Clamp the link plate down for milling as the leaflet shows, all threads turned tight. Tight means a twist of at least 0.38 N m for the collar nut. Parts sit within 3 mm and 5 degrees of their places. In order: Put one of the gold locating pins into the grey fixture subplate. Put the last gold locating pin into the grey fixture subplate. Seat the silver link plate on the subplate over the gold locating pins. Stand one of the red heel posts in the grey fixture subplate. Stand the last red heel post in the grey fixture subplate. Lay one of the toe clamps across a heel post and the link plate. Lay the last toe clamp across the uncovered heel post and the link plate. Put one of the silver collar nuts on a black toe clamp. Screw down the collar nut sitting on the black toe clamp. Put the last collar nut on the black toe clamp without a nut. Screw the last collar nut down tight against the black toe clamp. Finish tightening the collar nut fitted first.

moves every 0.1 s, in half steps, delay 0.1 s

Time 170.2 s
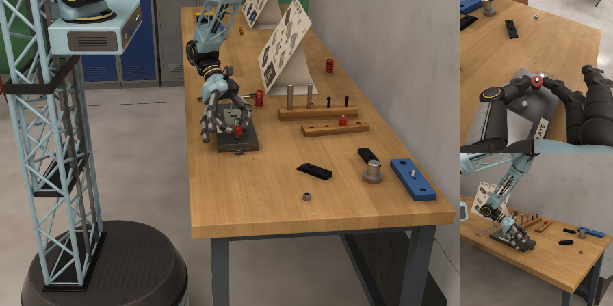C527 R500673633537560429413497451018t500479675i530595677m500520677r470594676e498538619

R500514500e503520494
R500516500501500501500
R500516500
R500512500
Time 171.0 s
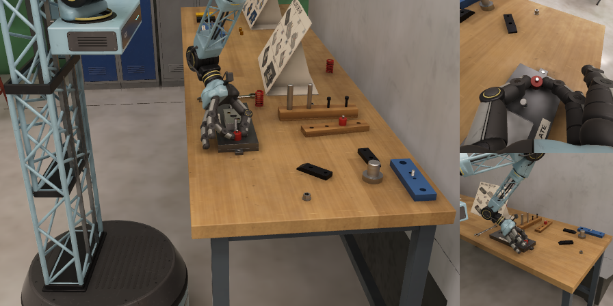C527 R500677633537560430413497451018t500479675i530595677m500520677r470594676e499542618

R499502501t500506498m500489497
R500500503t500499500m500499500
Rm500501500
R501496501
R500478500t500499500m500500499
R504458502500498500500t500501500
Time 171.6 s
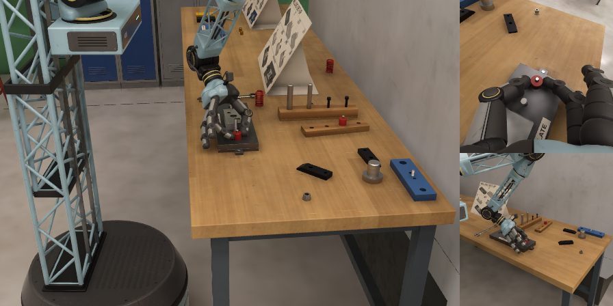C527 R500677634537561430413497451022t500477676i530595677m500522678r470594676e498540618

R524440508503490503500t500497500m500502500
R549434514506480506500t500493500i500511494m500507500r500511494
R574438520508472506500t500491500i500517491m500508501r500517491
R590452525508468506500i500517490m500507500r500517491e452414499
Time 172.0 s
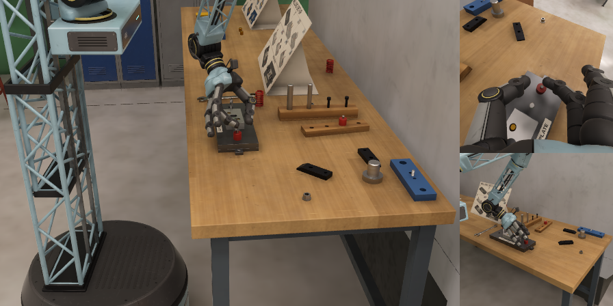C527 R507665636542563435418496443028t500474676i530599674m500525677r470599674e490521619

R603466529507464504500t500495500i500516489r500516490e460436499
R605476530506464503500i500512490m500502500r500514490e469452496
R605482530506462503500i500512491r500512491
R605488530504462502500
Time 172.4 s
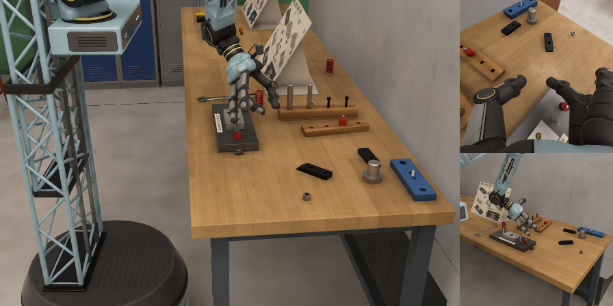C527 R529658642554567449434496425039t500468676i530618662m500530678r470619662e484511619

R607494531503462497500
R607498531502462496500i500501499r500501499
R607504531502462496500
R607508531500462494500r500502498e508526482
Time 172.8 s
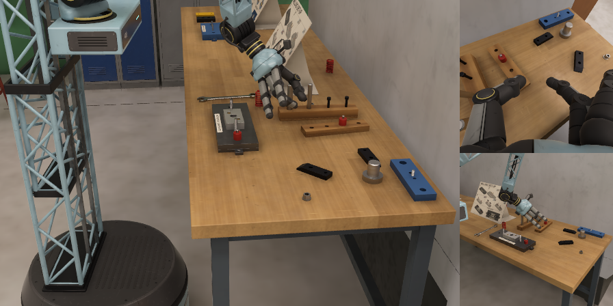C527 R551657649566567466456497410040t500467676i530624658m500530678r470623659e484510620

R607516531500462492500e515542478
R604522528499464490500e519552479
R594532526497466489500e526562481
R579540525497472489500r500503497e527568482
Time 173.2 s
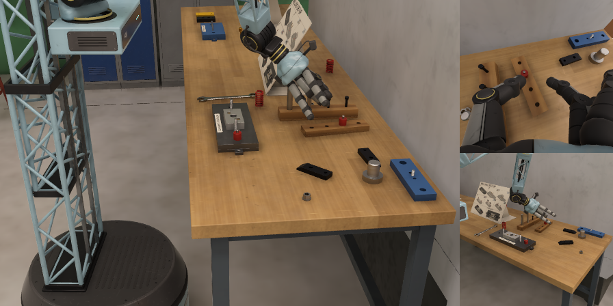C527 R573660656575563483481497402040t500467676i530624657m500530678r470623659e488519617

R551544515499482493500e524562485
R525540506499492496500
R508524503
R501510501501500499500
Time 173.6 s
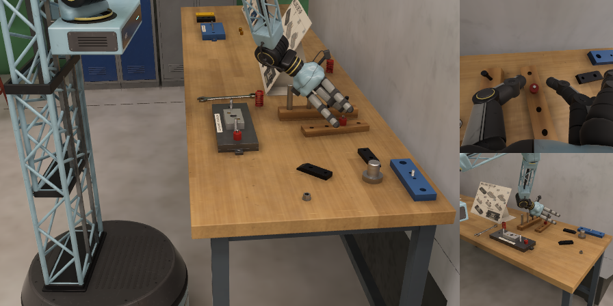C527 R583667659580560491492496400040t500467676i530624657m500530678r470622659e492528615

hold
hold
hold
hold
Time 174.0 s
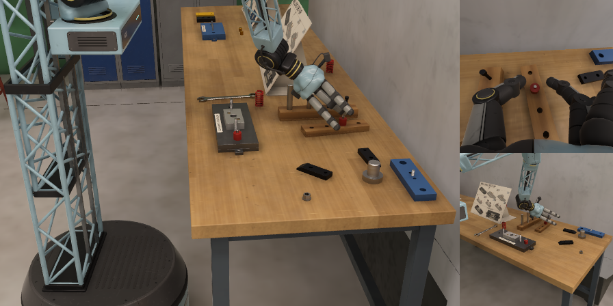C527 R583668659580560491491497400040t500467676i530624657m500530678r470622659e492529615

R500514500
R499530501t500502500m500499500r500502498
R499542501500498500500t500505500m500495500
R499542501t500508500m500492500
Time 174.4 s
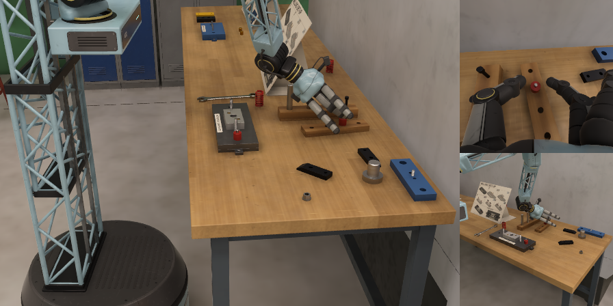C527 R583673659580560491492497400037t500469676i530624657m500529678r470622660e493533614

R497534500t500510500m500490500r500503497
R499522501t500508498i500498502m500489497r500502498
R500510500t500501500i500501500m500500501r500503497
Rt500502500m500498500
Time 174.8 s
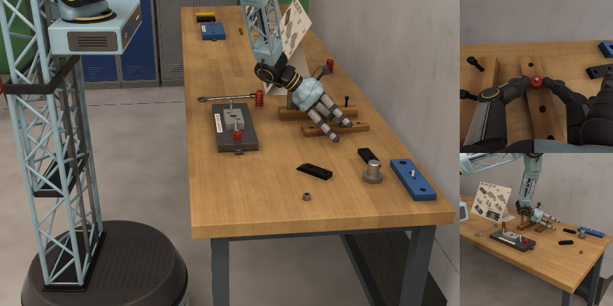C527 R583678659580560492492497400021t500476675i530624658m500521677r470620661e495538614

Rt500512496i500497502m500481493r500502499
Rt500524490i500494505m500464482r500498501
Rt500528487i500491507m500459477r500494505
Rt500524489i500493506m500464481r500492506
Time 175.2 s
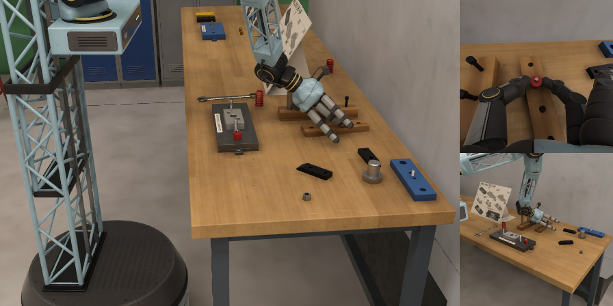C527 R582678659580560492492497400017t500478675i530615665m500519677r470619662e495538614

Rt500522491i500495504m500467484r500492506
R500486500t500521491i500497502m500469485r500492506
R500472500t500520492m500470486r500492505
R497456500i500498501m500471486r500492505
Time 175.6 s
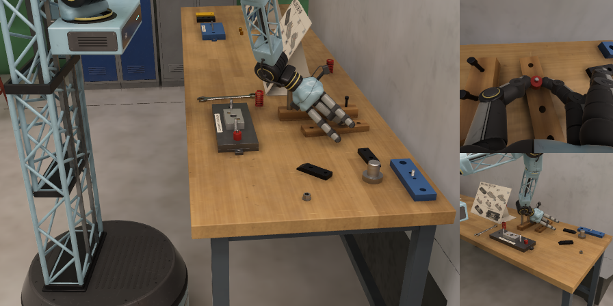C527 R583676659580560492492497400017t500478675i530609669m500519677r470610669e494536614

R489448500500502500500t500519493i500498501m500471487r500497502
R466438496500508503500i500497502r500496502
R436434494501516504500i500495503m500472487r500496502
R412440495503522506500t500518493m500473488r500497501
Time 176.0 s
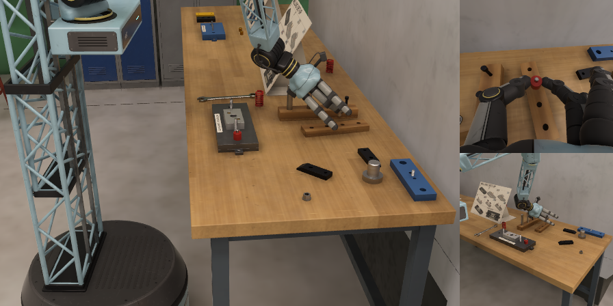C527 R576664658578561488487497401017t500478675i530606671m500519677r470603673e489523616

R400452496501524507500m500474488r500497502
R394464502500526506500t500517493i500498501m500475489r500496502
R391472507500526506500i500498501e488466520
R388482516501526504500t500516494i500498501m500476490r500498500e499480523
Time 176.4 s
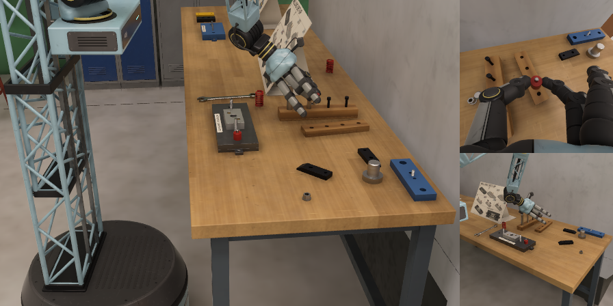C527 R554656658573564475470497405017t500478675i530603673m500519677r470599675e485512619

R389486523500526503500i500498501r500499500e512490533
R393492538499528501500i500498501r500498501e529506545
R395496550499528501500i500498501r500497501
R398502558497528500500
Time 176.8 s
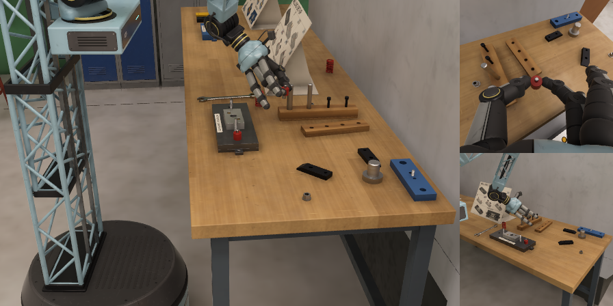C527 R531654665566565463453498412017t500478675i530601674m500519677r470597676e489512627

R404506564496526498500t500515494i500498501m500477490
R410514574496526498500
R413520577496526498500
R416528577494526497500i500499500e569596605
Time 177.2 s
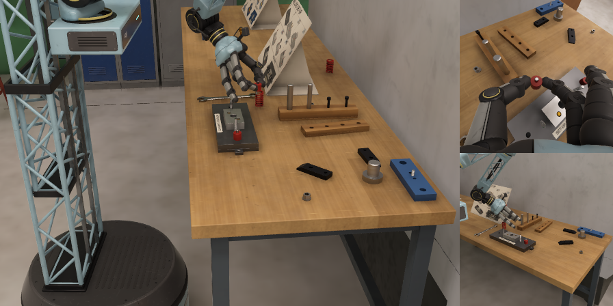C527 R512656678559564450438497422017t500478675i530599675m500519677r470595676e502523644

R420534576494524497500
R430546569496522496500
R441554557496518496500i500497501
R462554536497512497500e525568584
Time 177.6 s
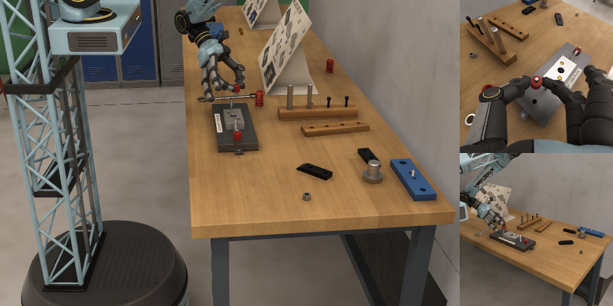C527 R497664692552560440426497432017t500478675i530598675m500519677r470595676e513544665

R483542517499506499500e508526570
R496522504e500500541
R497508500
hold
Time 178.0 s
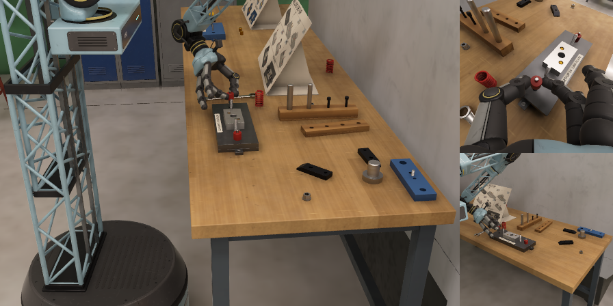C527 R495670694551559438425497434017t500478675i530596676m500519677r470595676e514548675

hold
hold
R500506500501500501500e497498508
R500514500e500492514
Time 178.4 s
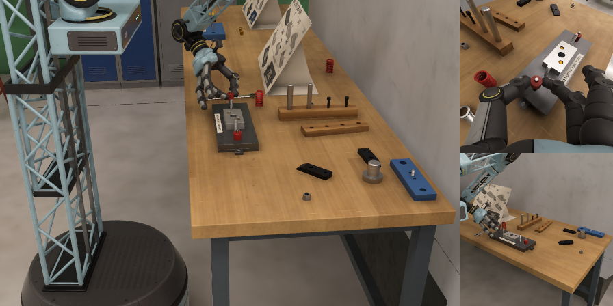C527 R495671694551560438425497434017t500478675i530596676m500519677r470595676e514547675

R500516500501500501500e498490521
R500514500e498492521
R499514499501500501500e498498516
R499514499
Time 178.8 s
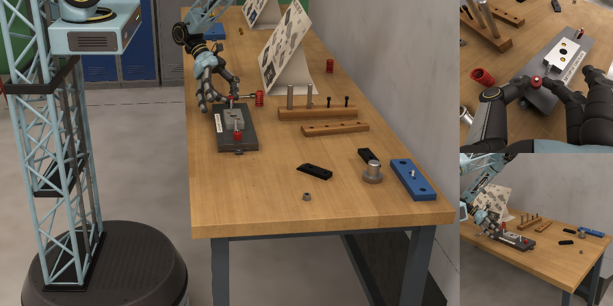C527 R495674694551561439425497434017t500478675i530596676m500519677r470595676e513546680

R500514500
R500516500
R500512500
R500508500
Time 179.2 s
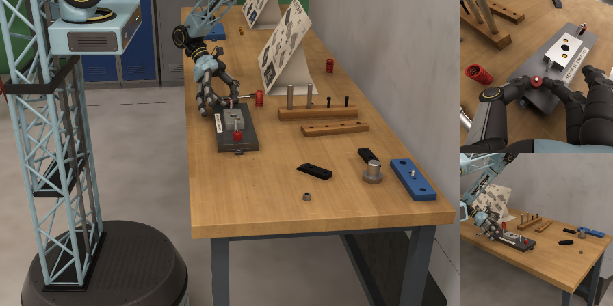C527 R495677694550561439425497434017t500478675i530596676m500519677r470595676e514549680

hold
hold
R500500500t500512496m500482494
R500498503t500504499m500494498
Rt500499500m500499500
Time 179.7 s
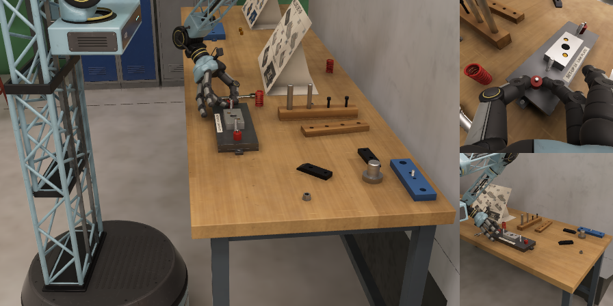C527 R495677694550561439425497434018t500478675i530596676m500520678r470595676e514549681

R500496500m500500499
R500490500t500499500m500500499
R500480500t500499500m500500499
R500466500t500497500m500502500
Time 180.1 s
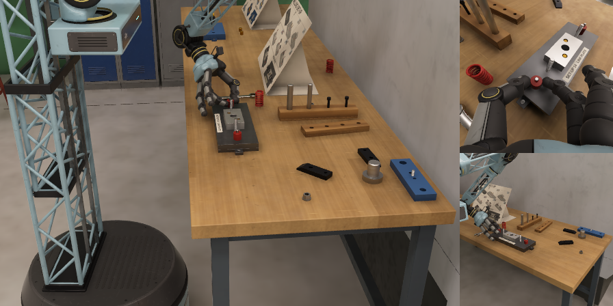C527 R495675694551561439425497434022t500476676i530596676m500521677r470595676e513547680

R499458499t500493500i500510495m500507500r500510495
R500462500t500494500i500519489m500507501r500517491
R500472500i500520488r500517491
R500484500i500517488r500516489
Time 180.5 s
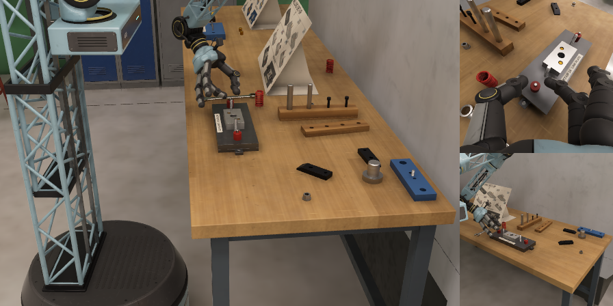C527 R495668694550561439425497434034t500470676i530611668m500527678r470609669e511539679

Rt500499500i500512491r500514489
Ri500509493r500511491
Rr500508494
Rt500499500m500501500
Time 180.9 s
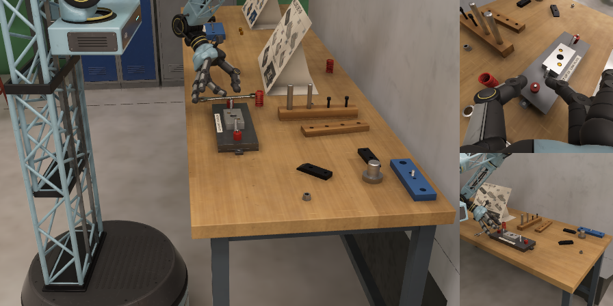C527 R495667694550561439425497434035t500470676i530624658m500528678r470623658e511538679

Rt500491504m500510503
Rt500471507m500529506
Rt500451504m500545503
Rt500446497m500548498
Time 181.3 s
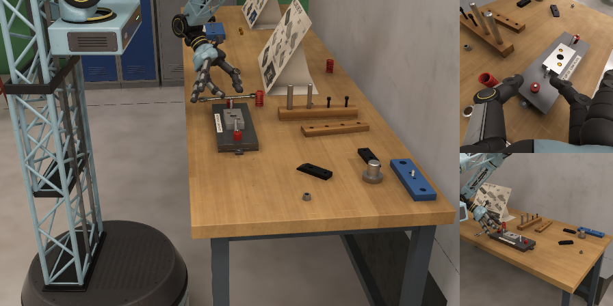C527 R495667694550561439425497434082t500447682i530624657m500553684r470625657e511538679

Rt500461494m500538494
hold
Rt500489496
Rm500503499
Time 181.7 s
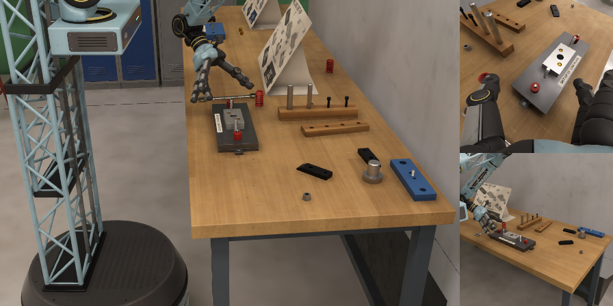C527 R495667694550561439425497434152t500410677i530624657m500590678r470625657e511538679

R502498496t500499499m500498500
R509492483t500504499m500494500
R518484466503500503500t500508500m500491500e490470452
R530480444507500507500t500510500m500490500e481446408
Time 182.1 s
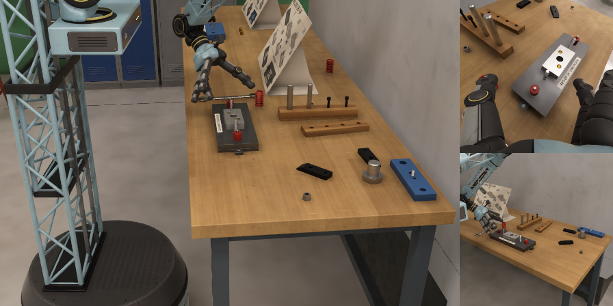C527 R497666691550562439425497434148t500412676i530624657m500584678r470625657e510535674

R542482425511500512500t500511500m500490500e468430376
R546486415514498514500t500509500m500490500e453422363
R546490415515498516500t500507499m500489499
R547492416518498516500t500506499m500489499
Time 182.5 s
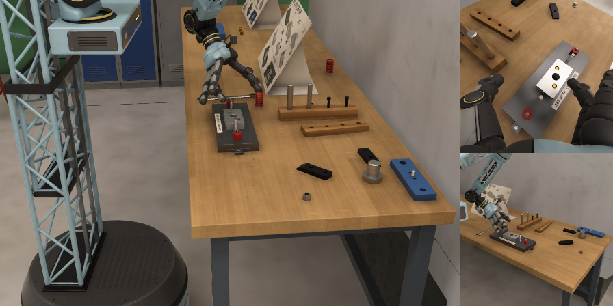C527 R505663675544571445426495433125t500423676i530624657m500571678r470625657e502521648

R549494415518498516500t500506500m500489500
R550496411517496517500t500507500m500489500
R552498407517496517500t500508500m500489501e418448393
R555500401518498519500t500509500m500488500
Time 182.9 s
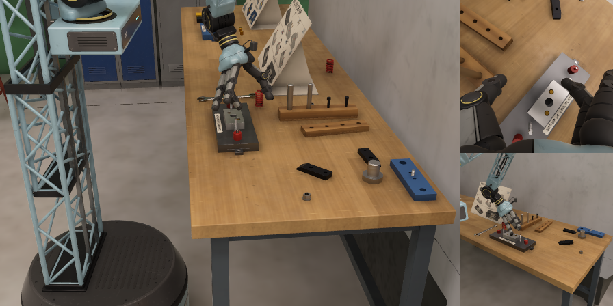C527 R516662657535582455428493431105t500430676i530624657m500558678r470625657e486508626

R555502398519498517500t500509500m500488500
R556502400519496517500t500509500m500488495
R556504400519496517500t500509500m500489490e441482441
R556508402519496517500t500509500m500489486e453498445
